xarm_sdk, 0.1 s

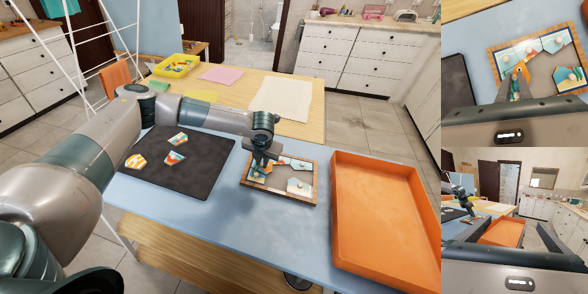R 339 -450 272, 93 36 -7, 36 -93 -3, 128. L 693 130 43, 37 -2 -93, -7 -100 0, 18. Base. Head 26 43. Camera 128 35 636, 66 32 -68, 44 -90 0
right.set_servo_cartesian([339.4, -450.2, 271.9, -158.1, -85.6, -0.8])
right.set_gripper_position(850)
left.set_servo_cartesian([693.0, 130.3, 43.3, -180.0, -21.6, -3.8])
left.set_gripper_position(117)
base.move(0.0, 0.0, 0.0)
head.move(25.9, 42.6)

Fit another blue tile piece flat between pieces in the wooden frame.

right.set_servo_cartesian([339.4, -450.2, 271.8, -158.6, -85.6, -0.3])
left.set_servo_cartesian([693.1, 131.5, 37.3, -180.0, -21.6, -3.8])
left.set_gripper_position(0)
head.move(25.8, 42.6)
